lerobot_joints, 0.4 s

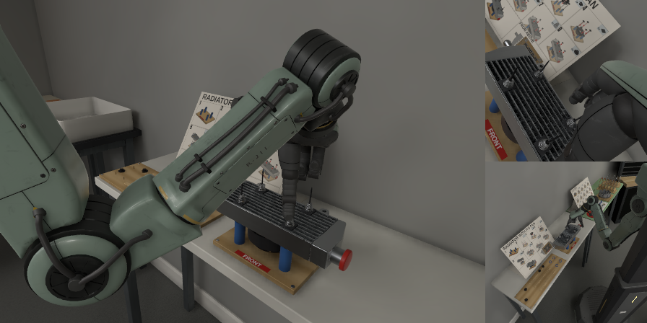R joints -21 12 121 33 -108 -42, 451 269 180, 0 0 -100, 16 99 0, 79, tips 19 -11 148, 19 121 150, 8 52 90, -14 49 79. Torso joints 735. Base. Camera 384 -228 445, -5 92 -39, 100 7 4
{"j1.pos": -21.4, "j2.pos": 11.6, "j3.pos": 120.7, "j4.pos": 33.1, "j5.pos": -108.1, "j6.pos": -42.2, "grip.pos": 69, "thumb_x.pos": 19.3, "thumb_y.pos": -11.4, "thumb_z.pos": 147.9, "index_x.pos": 19.4, "index_y.pos": 121.3, "index_z.pos": 149.5, "middle_x.pos": 8.0, "middle_y.pos": 52.1, "middle_z.pos": 89.6, "ring_x.pos": -13.8, "ring_y.pos": 48.9, "ring_z.pos": 79.3, "t1.pos": 735.0, "forward.pos": 0.0, "left.pos": 0.0, "turn_left.pos": 0.0}

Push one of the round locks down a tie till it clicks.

{"j1.pos": -27.1, "j2.pos": 8.2, "j3.pos": 126.7, "j4.pos": 29.7, "j5.pos": -107.5, "j6.pos": -36.0, "grip.pos": 52, "thumb_x.pos": 19.2, "thumb_y.pos": 1.0, "thumb_z.pos": 149.3, "index_x.pos": 19.4, "index_y.pos": 104.7, "index_z.pos": 149.4, "middle_x.pos": 8.0, "middle_y.pos": 52.9, "middle_z.pos": 88.9, "ring_x.pos": -13.8, "ring_y.pos": 48.9, "ring_z.pos": 79.4, "t1.pos": 735.0, "forward.pos": -0.2, "left.pos": -0.1, "turn_left.pos": 0.0}
